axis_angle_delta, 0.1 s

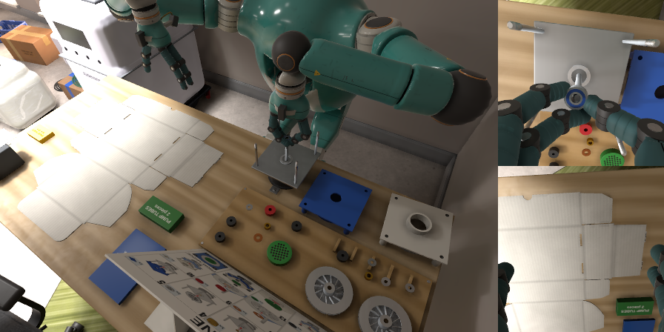R 438 -219 958, 0 0 -100, 0 100 0, 126, tips 0 -75 146, 12 74 147, -12 74 147. L 427 151 882, -4 -2 -100, -6 100 -1, 0, tips 0 10 142, 12 -18 147, -12 3 140. Base. Camera 891 386 1406, -51 -40 -77, -55 83 -7

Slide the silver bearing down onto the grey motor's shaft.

right position: 0.1 -0.1 0.0
left position: -0.1 -0.2 -0.5; rotation: 0.00 0.00 1.00 24.0; gripper: 0.0; thumb: 0.0 -2.7 -1.6; index: 0.0 3.5 -1.9; middle: 0.0 0.9 -0.6
base: 0.0 0.0 0.0
